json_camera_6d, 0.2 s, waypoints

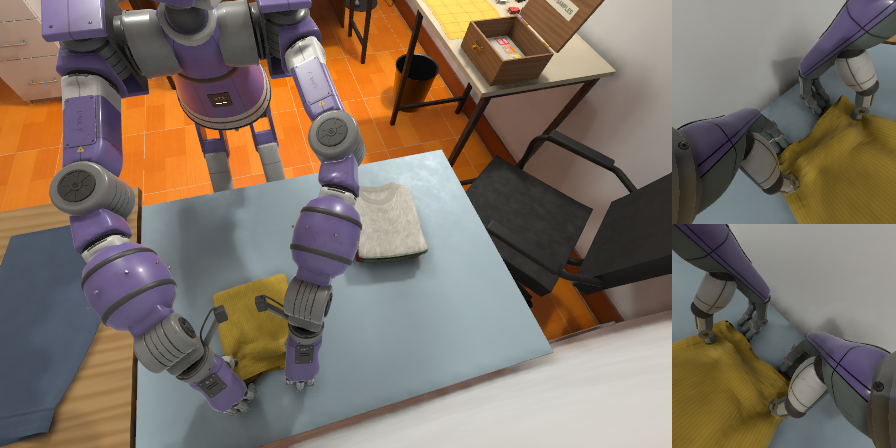R -199 319 659, -3 30 95, 57 79 -23, 45, tips 15 17 124, 21 78 125, 4 78 125, -13 76 122. L -91 288 680, -17 31 93, -3 -95 31, 46, tips 15 -17 124, 21 -77 125, 4 -78 125, -13 -76 122. Base. Camera 758, 4 -48 -88
{"right": {"position": [-0.199, 0.319, 0.659], "rotation": [0.821, -0.537, 0.193, 0.570, 0.789, -0.231], "gripper": 0.045, "thumb": [0.015, 0.017, 0.124], "index": [0.021, 0.078, 0.125], "middle": [0.004, 0.078, 0.125], "ring": [-0.013, 0.076, 0.122]}, "left": {"position": [-0.091, 0.288, 0.680], "rotation": [-0.985, -0.023, -0.171, -0.032, -0.950, 0.312], "gripper": 0.046, "thumb": [0.015, -0.017, 0.124], "index": [0.021, -0.077, 0.125], "middle": [0.004, -0.078, 0.125], "ring": [-0.013, -0.076, 0.122]}, "base": [0.000, 0.000, 0.000]}

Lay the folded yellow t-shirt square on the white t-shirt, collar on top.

{"right": {"position": [-0.201, 0.317, 0.660], "rotation": [0.817, -0.543, 0.195, 0.576, 0.787, -0.220], "gripper": 0.030, "thumb": [0.016, 0.028, 0.123], "index": [0.021, 0.073, 0.125], "middle": [0.004, 0.075, 0.124], "ring": [-0.013, 0.074, 0.122]}, "left": {"position": [-0.091, 0.285, 0.684], "rotation": [-0.984, -0.020, -0.176, -0.030, -0.960, 0.278], "gripper": 0.029, "thumb": [0.016, -0.030, 0.122], "index": [0.021, -0.071, 0.124], "middle": [0.004, -0.074, 0.125], "ring": [-0.013, -0.073, 0.122]}, "base": [0.000, 0.000, 0.000]}
